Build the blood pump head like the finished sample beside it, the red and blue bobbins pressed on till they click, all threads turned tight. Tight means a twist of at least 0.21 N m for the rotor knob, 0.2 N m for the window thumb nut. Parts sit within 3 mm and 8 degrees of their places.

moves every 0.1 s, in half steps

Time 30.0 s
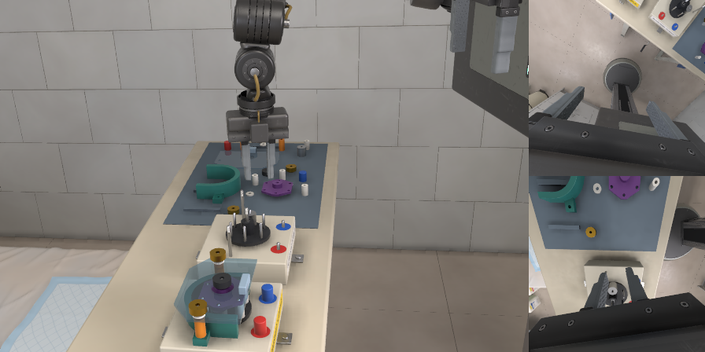C525 R491626523499600500599501511032e505532577 L570557463500600500483500599110e576477397

R528518606500520497500
R529520604502520499500e520506596
R529520602502520499500
R529520602500520500500
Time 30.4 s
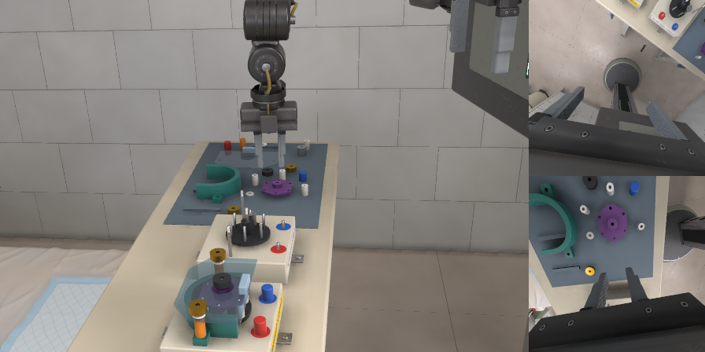C525 R498630548499600500600501495032e509534599 L570557463500600500483500599110e576477397

R528520603500520500500
R529520604500520500500
R529520604500522500500
R529520602500520500500e554512585
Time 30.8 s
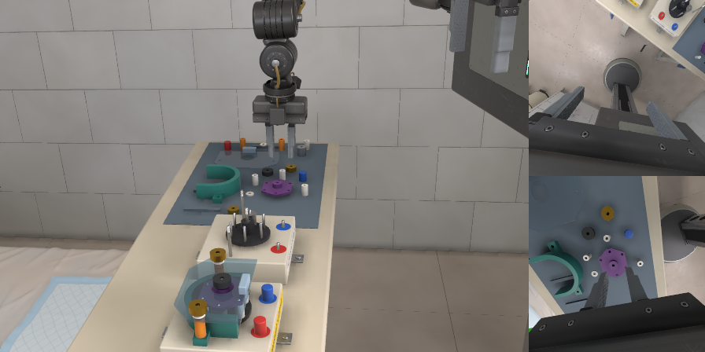C525 R504635570499600500598501479032e518538620 L570557463500600500483500599110e576477397

R531522603502520499500
R529520602502520499500
R528520603500522500500
R528520603500522500500
